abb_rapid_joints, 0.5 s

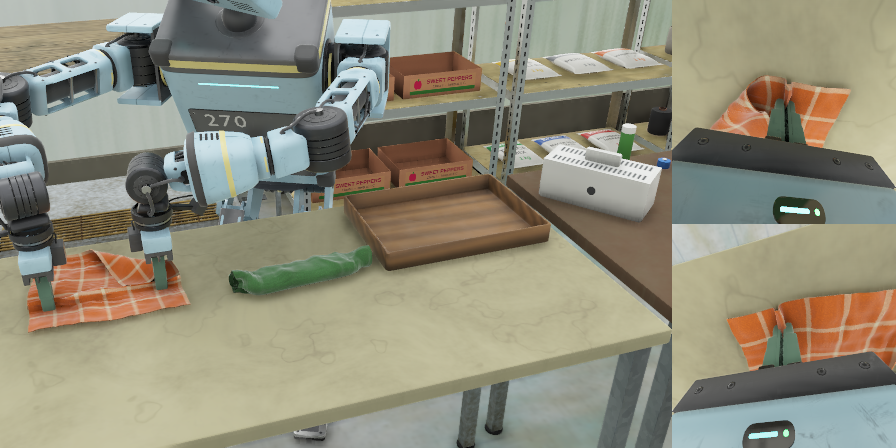R joints 121 32 -102 72 94 -79 -78, 624 -238 14, 0 1 -100, -89 -46 -1, 2. L joints 117 -1 -96 70 89 -83 8, 532 -65 14, 1 -1 -100, 90 45 0, 2. Torso joints 351. Base. Camera 1589 417 757, -86 -13 -49, -15 99 0
T_ROB_R: MoveAbsJ [121.4,32.4,-101.8,71.9,94.2,-78.7,-78.3], vmax, fine, tool0;
T_ROB_R: g_MoveTo 1.8;
T_ROB_L: MoveAbsJ [117.4,-1.2,-96.0,69.8,88.5,-82.8,7.8], vmax, fine, tool0;
T_ROB_L: g_MoveTo 1.9;
Set_torso [350.9];
Set_base [0.0,0.0,0.0];

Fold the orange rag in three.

T_ROB_R: MoveAbsJ [127.3,35.9,-100.5,76.8,96.7,-84.3,-77.2], vmax, fine, tool0;
T_ROB_R: g_MoveTo 0.0;
T_ROB_L: MoveAbsJ [122.4,-0.3,-91.9,74.1,91.9,-88.2,10.9], vmax, fine, tool0;
T_ROB_L: g_MoveTo 0.0;
